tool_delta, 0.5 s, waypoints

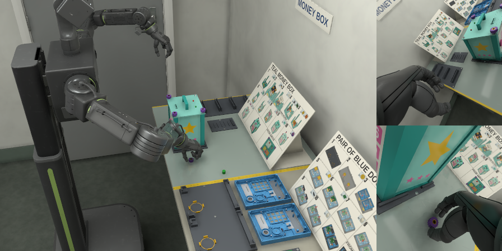R -6 1074 1290, 0 100 0, 89 0 46, 31, tips 13 18 105, 20 61 105, 5 61 105, -8 34 55, -18 33 50. L -136 832 1765, -1 100 0, -96 0 29, 29, tips 13 -18 104, 20 -60 105, 5 -60 105, -8 -34 56, -18 -33 50. Base. Camera 1092, -1 58 82, 100 2 0

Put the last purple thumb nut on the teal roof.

R500500508500500500494t500505500i500497500m500496500r500499500l500500500 L500500500500500500499t501500500i500501500m500500500r500500500l500500500 B500500500
